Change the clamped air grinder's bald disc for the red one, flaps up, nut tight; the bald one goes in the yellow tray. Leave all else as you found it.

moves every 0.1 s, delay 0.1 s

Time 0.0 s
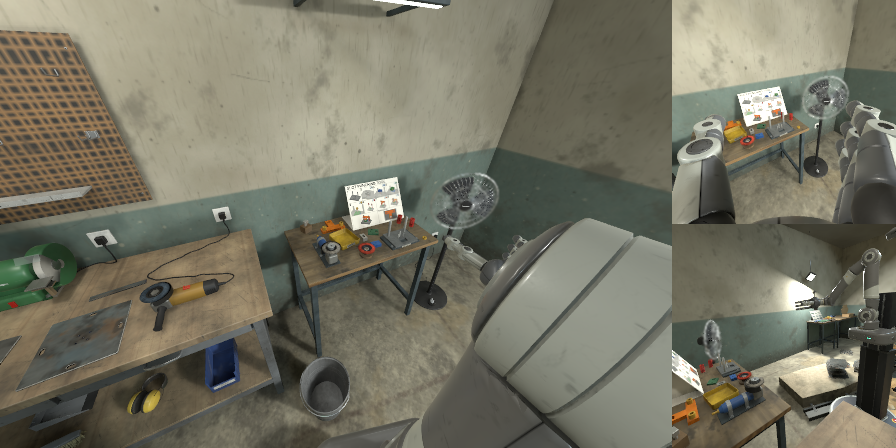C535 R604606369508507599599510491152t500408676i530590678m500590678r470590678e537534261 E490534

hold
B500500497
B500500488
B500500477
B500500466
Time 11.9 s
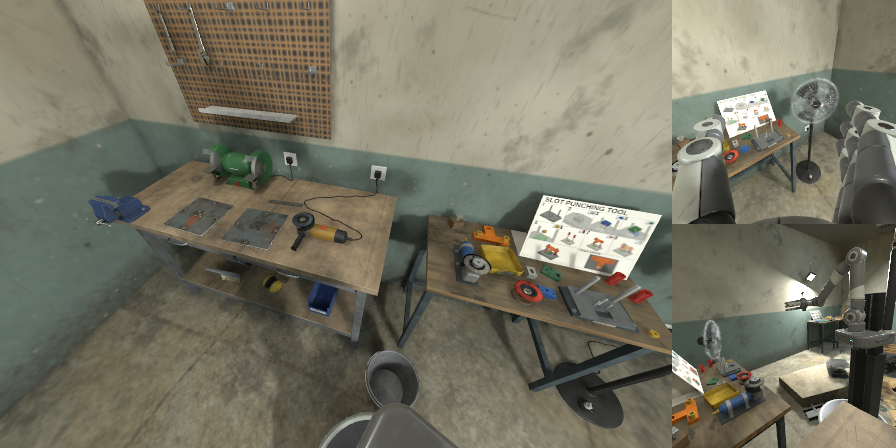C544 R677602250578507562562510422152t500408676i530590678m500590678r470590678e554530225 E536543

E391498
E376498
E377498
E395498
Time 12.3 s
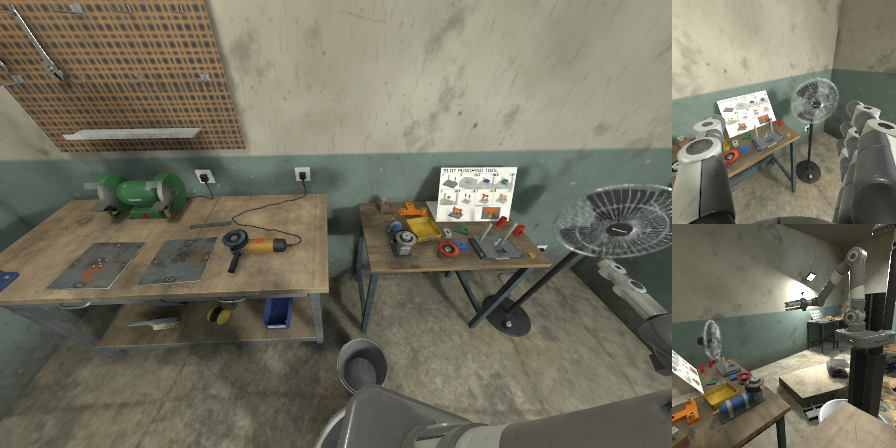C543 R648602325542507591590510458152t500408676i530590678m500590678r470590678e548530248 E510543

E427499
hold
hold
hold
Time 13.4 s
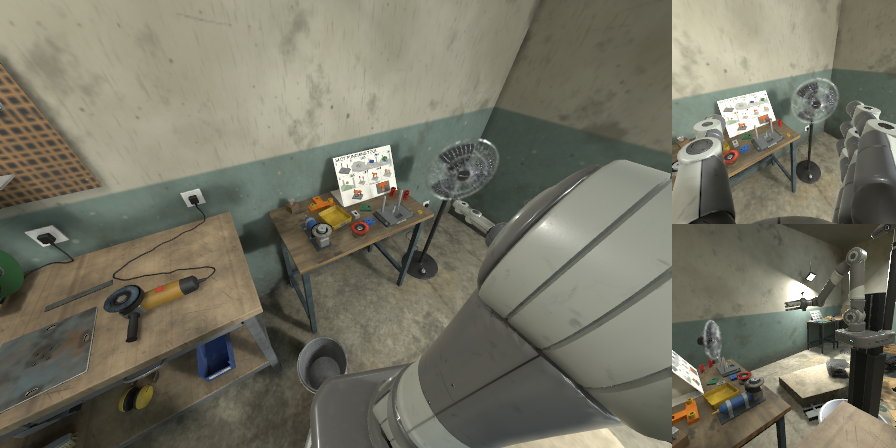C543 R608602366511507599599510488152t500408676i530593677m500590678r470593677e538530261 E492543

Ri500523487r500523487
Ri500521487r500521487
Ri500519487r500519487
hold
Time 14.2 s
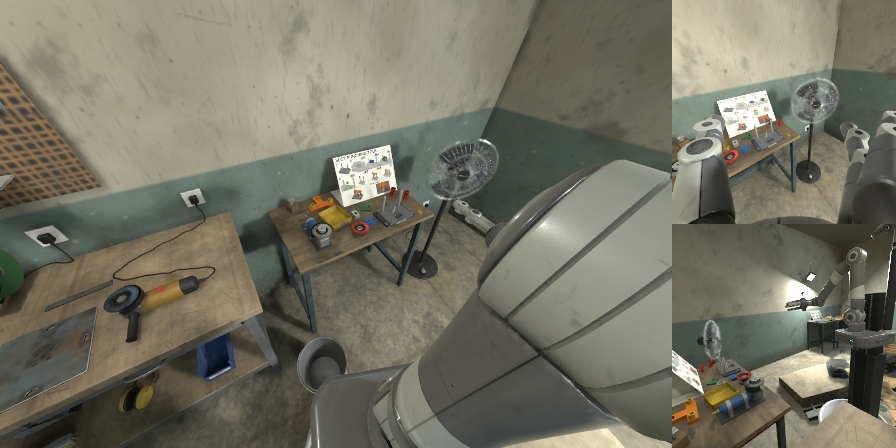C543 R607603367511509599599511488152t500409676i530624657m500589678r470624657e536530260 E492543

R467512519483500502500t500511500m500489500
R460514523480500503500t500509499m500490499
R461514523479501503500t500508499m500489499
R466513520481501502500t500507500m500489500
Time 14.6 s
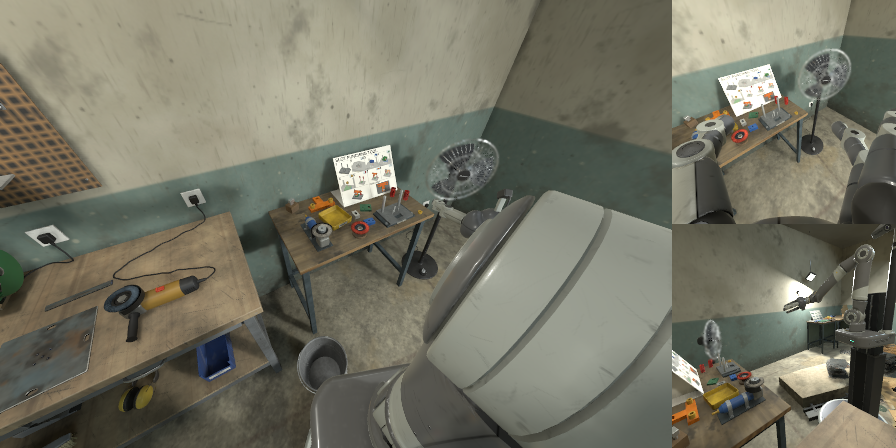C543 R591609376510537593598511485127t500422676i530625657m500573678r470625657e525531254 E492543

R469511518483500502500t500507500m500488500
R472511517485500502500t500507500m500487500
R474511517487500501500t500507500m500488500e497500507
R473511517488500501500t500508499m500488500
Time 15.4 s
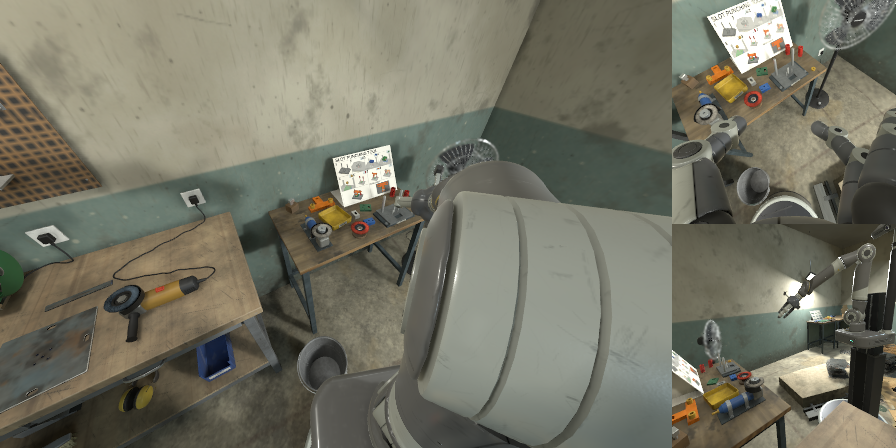C543 R567619390507569572598509482084t500438676i530625657m500545675r470625657e524531258 E491543

R473512516491499501500t500510500m500495492
R475511515492498501500t500510500m500496493
R476511514492498501500t500512493m500499497
R478510514494498501500t500512488
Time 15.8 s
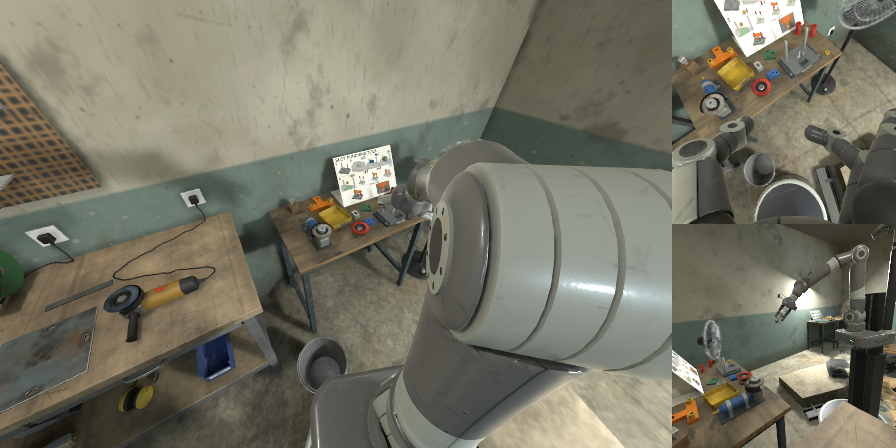C543 R554626398504579561598508484061t500451675i530625657m500535662r470625657e533530268 E492543

R479508513495498501500t500512484
R479508512495498501500t500509492m500497498
R477510515495498500500t500508502i500497503m500489496r500497503
R472513518495497500500t500497504i500500499m500501500r500500499
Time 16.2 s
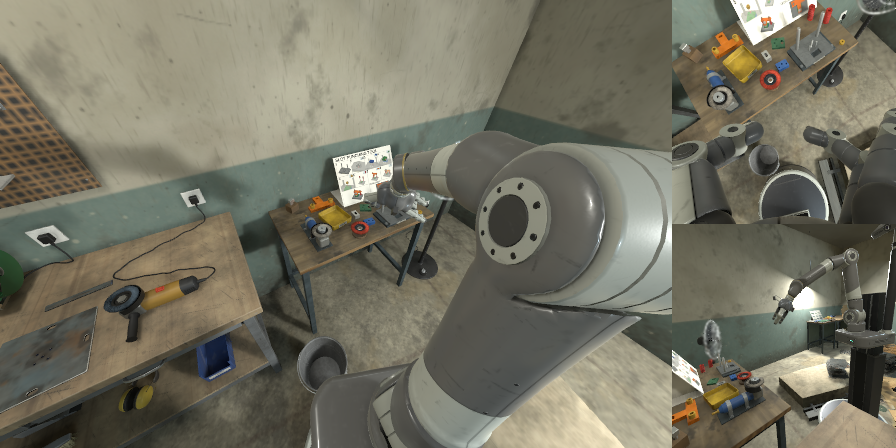C543 R544629404501584555599507486044t500464662i530624657m500531659r470624657e546532276 E492543

R467515520495496500500t500499496i500500499m500503501r500500499
R463516522495496500500i500502498r500502498
R459517524496495500500t500500494
R458519525497494500500
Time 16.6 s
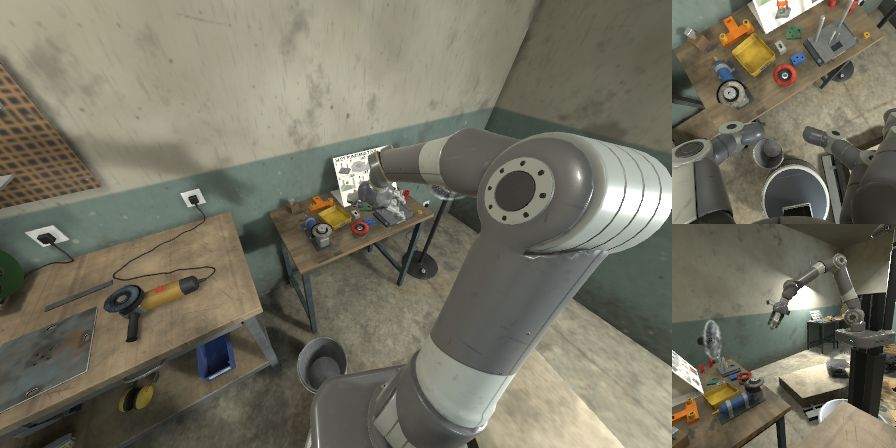C543 R527637414498588548599507492047t500464659i530625656m500534660r470625656e554537293 E492543

R458519525499493500500
R458518524501492500500
R458518524502492500500
R458518524503492500500
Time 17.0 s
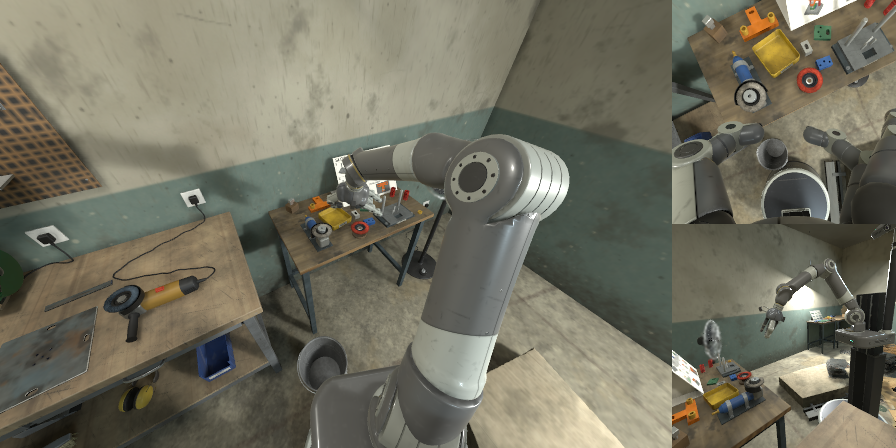C543 R509645424493588547600506504047t500463658i530625657m500534660r470625657e552545310 E492543

R459518524504492500500e490519531
R460518524504492500500e489521530
R461517523504492500500e486521528
R466514520504493500500e487518523
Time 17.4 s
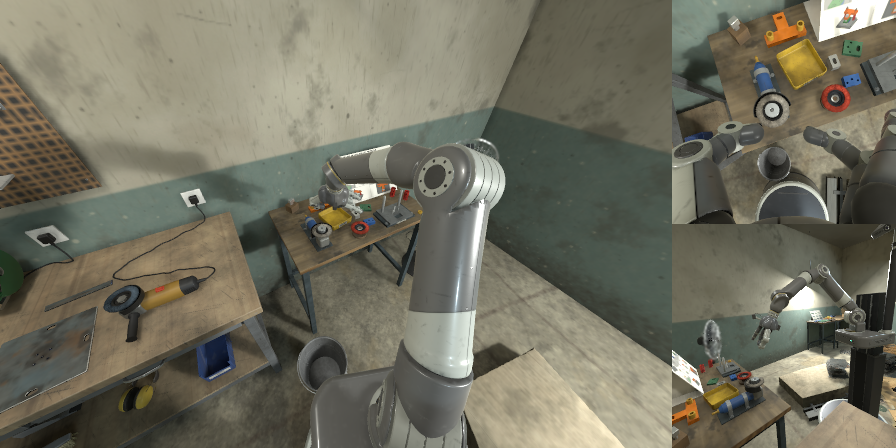C543 R490654435488586549599505516047t500463658i530625657m500534660r470625657e546555324 E492543

R474510515503495500500
R486505509
hold
hold
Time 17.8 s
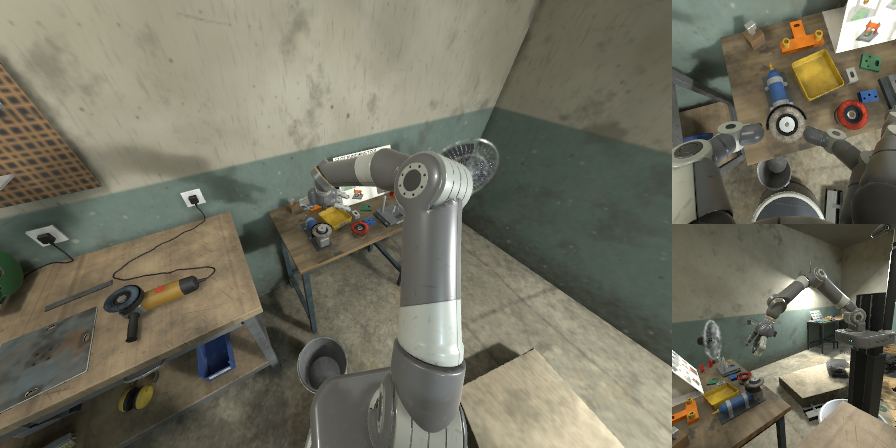C543 R483657439486585550598504520047t500463658i530625657m500534660r470625657e543559329 E492543

hold
hold
hold
R500509501493510504500
R500520503485523508500
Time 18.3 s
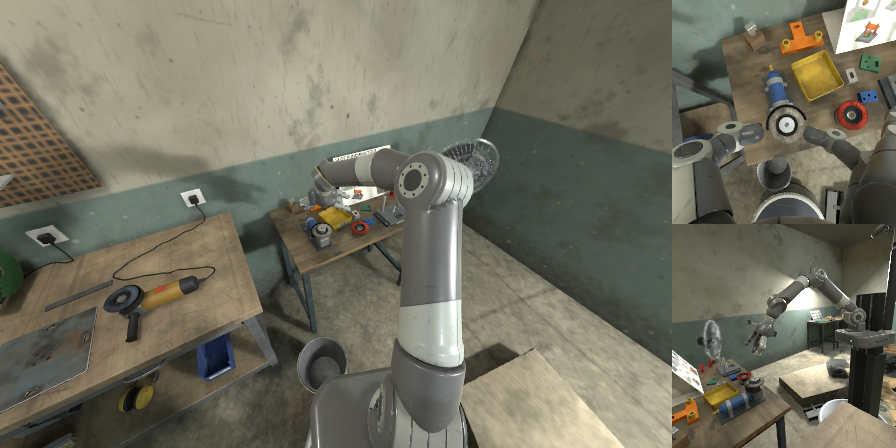C543 R483657439486586550598506518047t500463658i530625657m500534660r470625657e542560330 E492543

R499528506480531509500
R499530506478535508500
R500529505479536506500e475541529
R500529505481535503500e473546528
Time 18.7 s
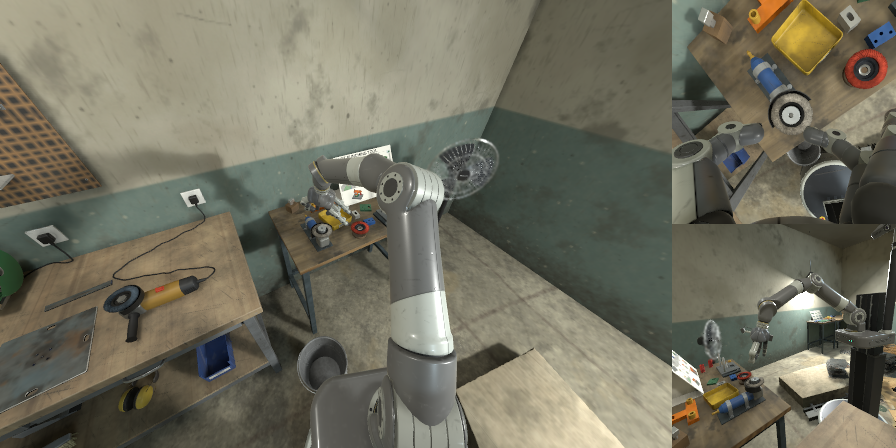C543 R483669441493596526593516466047t500463658i530625657m500534660r470625657e533575342 E492543

R500527505483531500500
R500525504486526499500
R500523503489521499500
R500522501494512499500
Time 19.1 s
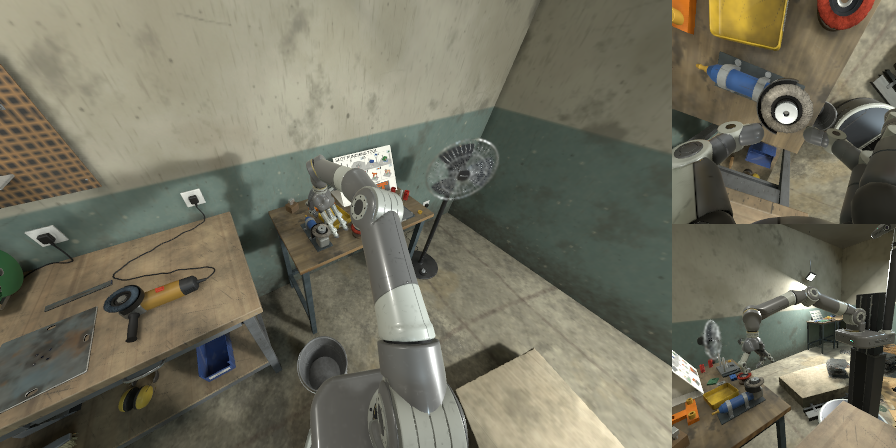C543 R484681442499600504568504426047t500463658i530625657m500534660r470625657e521597351 E492543

R500519500498505499500
R500510500
hold
hold
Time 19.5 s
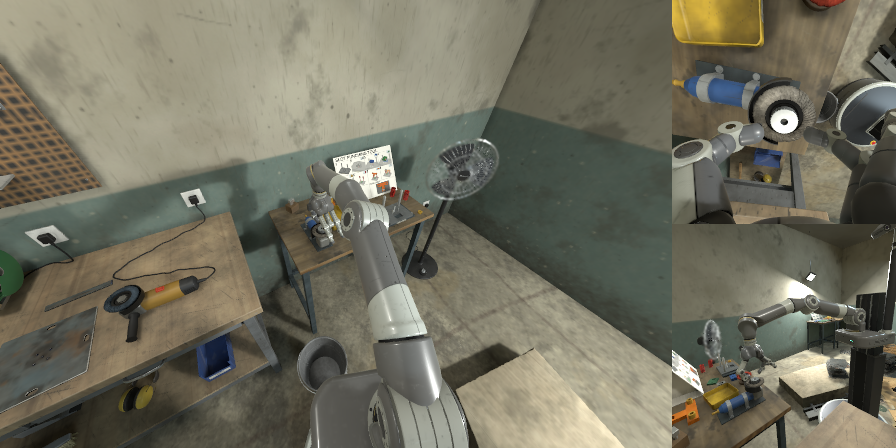C543 R483688442500600500561500421047t500463658i530625657m500534660r470625657e519601352 E492543

R501500500
R501501500500501500500
R501503500500503500500
R500505500500503500500
R500505500500503500500
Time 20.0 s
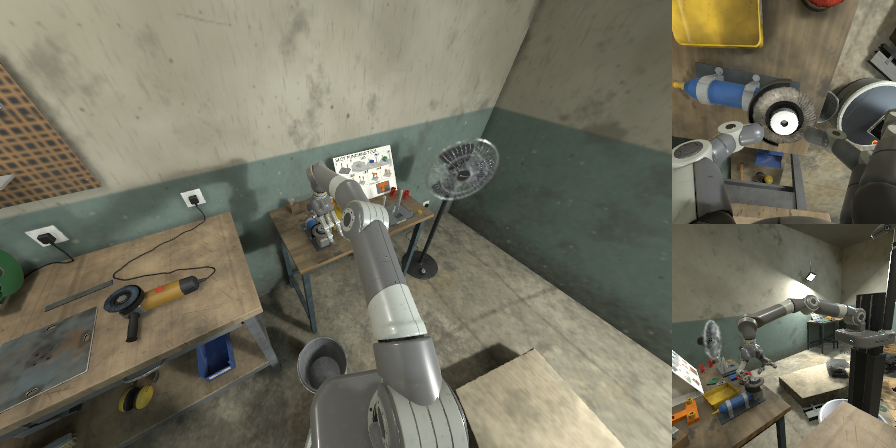C543 R484689442500600500559500420047t500463658i530625657m500534660r470625657e519602352 E492543

R500505500
R500505500500501500500
R500505500
R500504500
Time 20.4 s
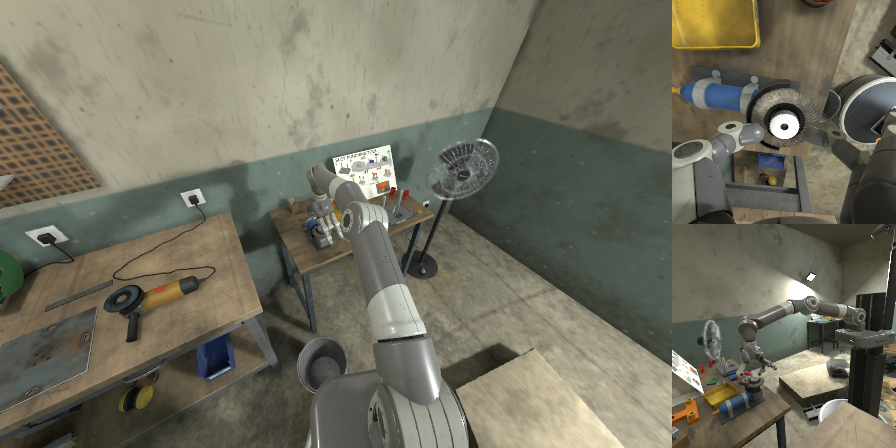C543 R483691442500600500557500418047t500463658i530625657m500534660r470625657e519603352 E492543

R501504500
R501505500
R500505500
R500505500
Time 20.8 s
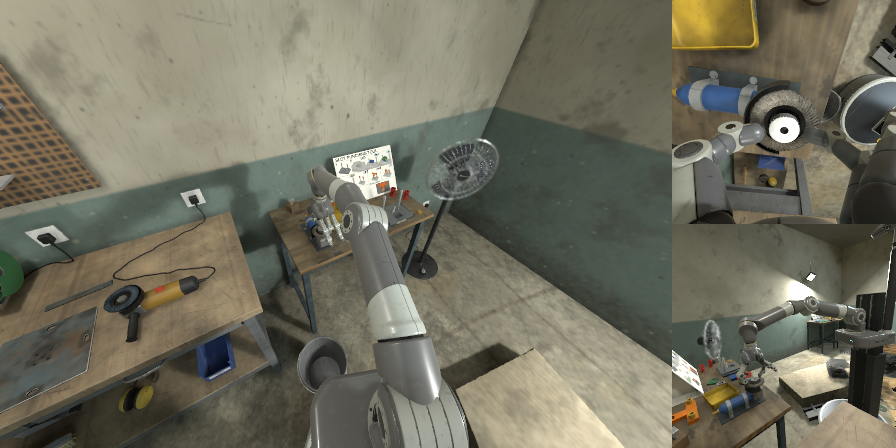C543 R484693442500600500557500418047t500463658i530625657m500534660r470625657e519604353 E492543

R500505500
R500505500
R500505500
R500504500
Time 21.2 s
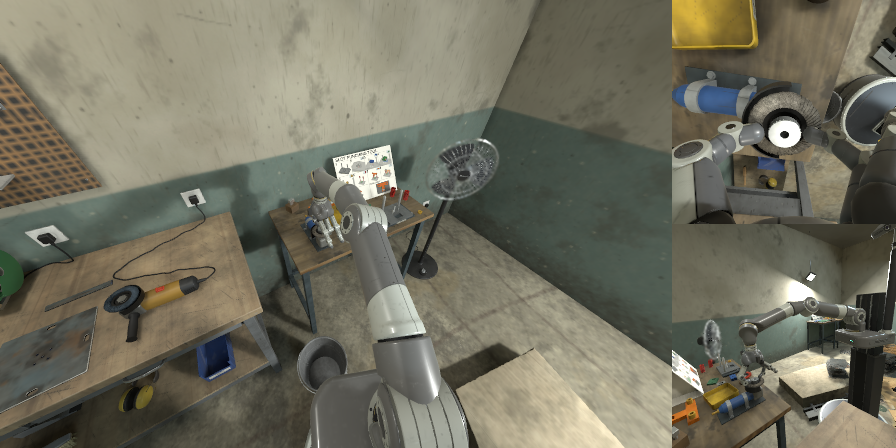C543 R483695443500600500557500418047t500464658i530625657m500534660r470625657e519605353 E492543

R500500500
hold
hold
hold
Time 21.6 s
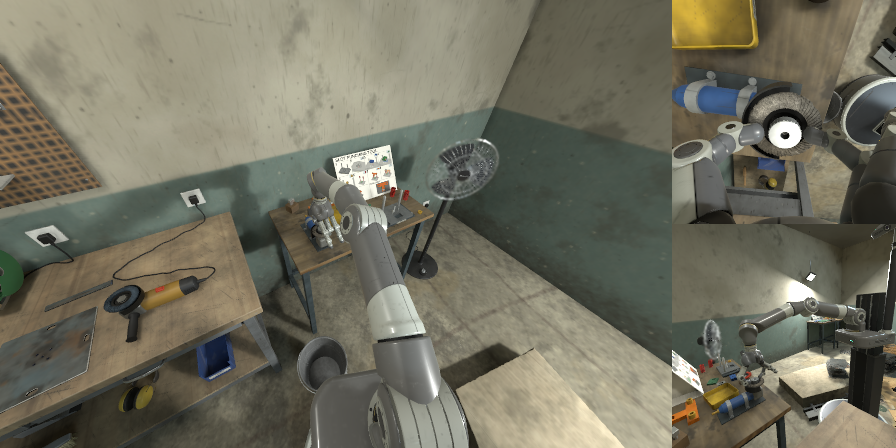C543 R483695443500600500557500418047t500463658i530625657m500534660r470625657e519605353 E492543

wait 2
R500499500
Rt500503500m500496501
Rt500511500m500489500
Rt500507498i500497503m500489496r500497503
Rt500500499i500500501m500499500r500500501
R500499500t500501499m500496498
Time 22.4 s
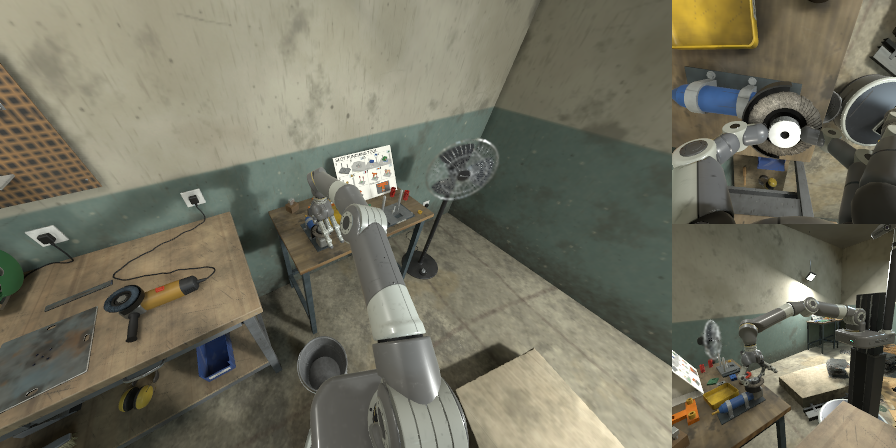C543 R483695443500600500557500418036t500470658i530624657m500529660r470624657e519605353 E492543

Rt500509497i500498502m500484494r500498502
Rt500517493i500494505m500473486r500494505
Rt500519492i500491507m500469483r500491507
R500499500500499500500i500491507r500491507
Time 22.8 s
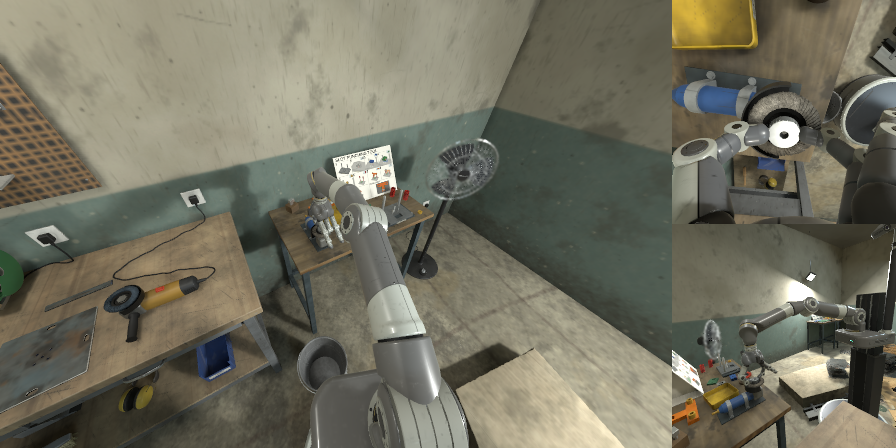C543 R483695442500600500557500418033t500471657i530620661m500527660r470620661e519604353 E492543

R500499500500492500500i500492506r500492506
R500499500500484500500i500492505m500471484r500492505
R500499500500477500500t500516493i500492505m500472486r500492505
R500499500500470500500t500515493i500492505m500473486r500492505
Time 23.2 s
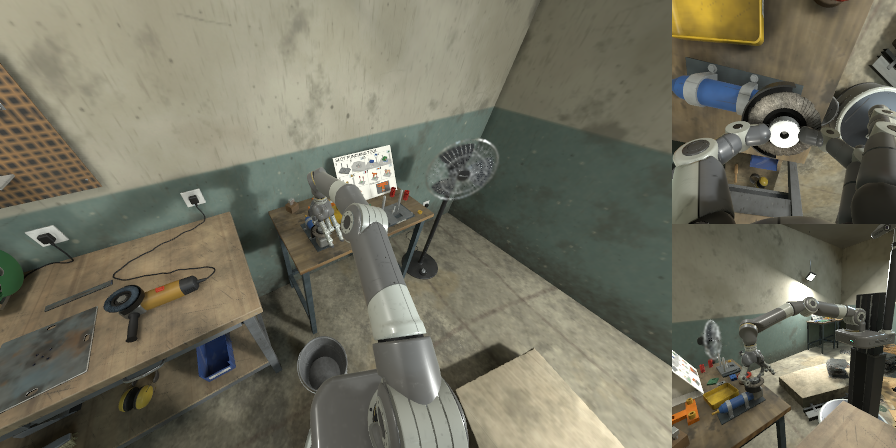C543 R483695442500600500571500429032t500472657i530610669m500527660r470610669e519604353 E492543

R500499500500461500500i500492505m500474487r500492505e505504502
R500499500500454500500t500514494i500492504m500475488r500492504
R500499500500452500500t500513494i500495502m500476488r500495503
R500500500500453500500i500497501r500497502
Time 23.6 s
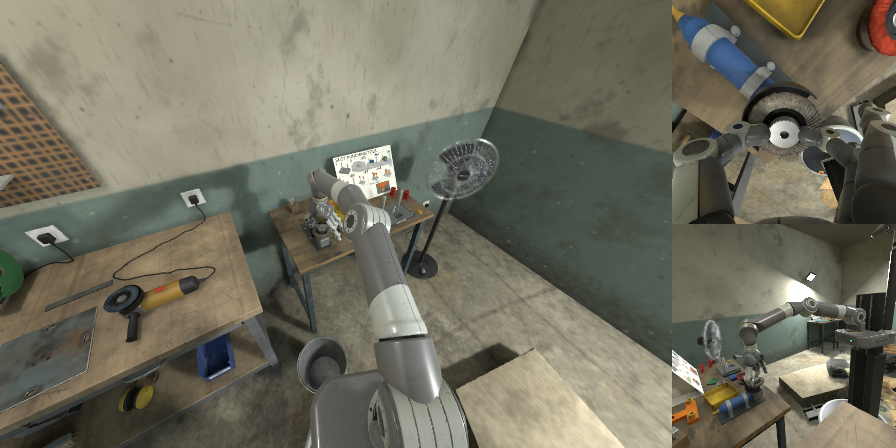C543 R483695442500600500599500484032t500472657i530600674m500527660r470600674e521605353 E492543

R501500500500453500500i500496502r500496501
R501499500500453500500i500496502m500477489r500499500
R501499500500453500500
R501500500500453500500r500498501e504503501
